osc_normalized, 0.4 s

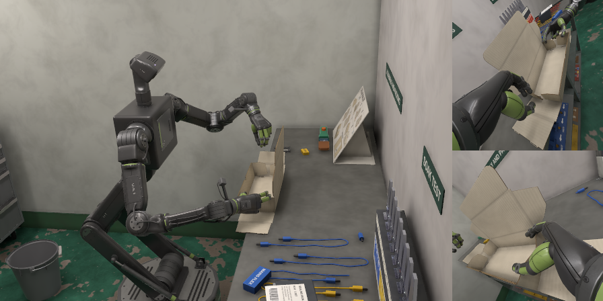R 500 -157 74, 5 95 -31, 100 -2 8, 74, tips 22 4 125, 24 91 126, 10 94 125, -10 41 61, -21 40 55. L 478 191 150, 9 -13 -99, -60 78 -15, 19, tips 16 -31 122, 23 -66 124, 6 -66 123, -10 -40 64, -21 -39 58. Base. Camera 780 -1768 992, -21 89 -40, 98 20 -7

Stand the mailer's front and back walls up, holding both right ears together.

[0.000, 0.000, 0.000, 0.000, 0.000, 0.000, -0.54, -0.005, -0.008, -0.001, 0.000, 0.000, 0.000, 0.000, 0.000, 0.000, 0.001, 0.001, 0.009, -0.003, 0.001, 0.007, 0.050, 0.537, -0.109, -0.089, -0.052, -0.182, 0.08, -0.003, 0.013, 0.003, -0.001, -0.015, 0.001, -0.001, -0.015, 0.003, 0.007, 0.000, 0.000, -0.006, 0.000, 0.000, 0.000, 0.000, 0.000]
